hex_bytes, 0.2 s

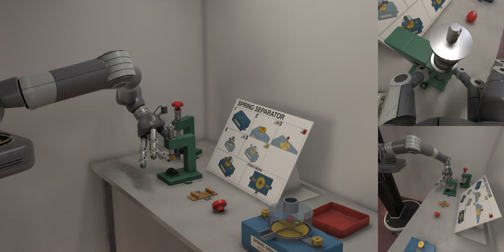R -84 609 1792, 56 73 -39, -55 -3 -83, 32, tips 0 -29 176, 30 123 159, 0 27 178, -30 125 157. Base. Camera 1528, -1 27 96, 100 3 0

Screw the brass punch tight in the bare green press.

7FE7F47FA6B87EF957C9D800800800800800800800800800800800800800800800
